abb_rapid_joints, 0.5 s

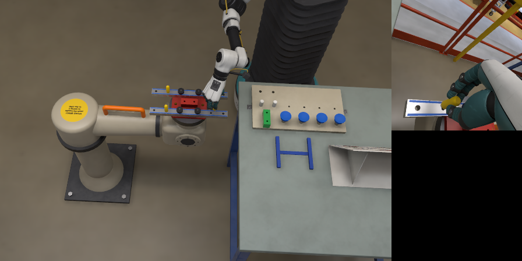R joints 10 53 78 29 -62 41, 443 -646 963, 1 0 -100, 70 -71 0, 7, tips 15 34 124, 24 56 126, 6 57 125, -10 42 56, -22 42 51. Torso joints 441. Base. Camera 1327 -1050 2524, -44 16 -88, 30 95 2
MoveAbsJ [9.7,53.2,77.7,28.9,-62.3,41.0], vmax, fine, tool0;
g_MoveTo 7.5;
Set_thumb [14.9,34.0,124.1];
Set_index [23.8,56.2,125.5];
Set_middle [6.4,56.7,125.3];
Set_ring [-10.4,42.4,55.9];
Set_little [-22.0,41.7,50.7];
Set_torso [440.8];
Set_base [0.0,0.0,0.0];

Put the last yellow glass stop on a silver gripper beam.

MoveAbsJ [12.3,51.1,72.5,25.6,-61.6,42.4], vmax, fine, tool0;
g_MoveTo 0.0;
Set_thumb [17.0,48.0,119.5];
Set_index [22.0,48.3,122.7];
Set_middle [6.0,49.5,122.1];
Set_ring [-10.6,42.6,55.8];
Set_little [-21.3,40.9,51.3];
Set_base [0.0,0.2,0.0];
